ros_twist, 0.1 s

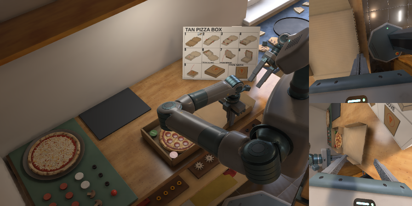R 318 -462 92, 27 71 -65, -23 -60 -76, 108. L 332 -197 27, -2 -3 -100, -94 34 0, 2. Base. Camera -31 844 1279, 44 -55 -71, -83 -55 -9

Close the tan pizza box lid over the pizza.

right_twist: {linear: {x: 0.000, y: 0.000, z: 0.000}, angular: {x: 0.00, y: 0.00, z: 0.00}}
right_gripper: {position: 0.108}
left_twist: {linear: {x: -0.001, y: 0.000, z: 0.007}, angular: {x: -0.08, y: 0.01, z: 0.00}}
left_gripper: {position: 0.000}
cmd_vel: {linear: {x: 0.000, y: 0.000}, angular: {z: 0.00}}
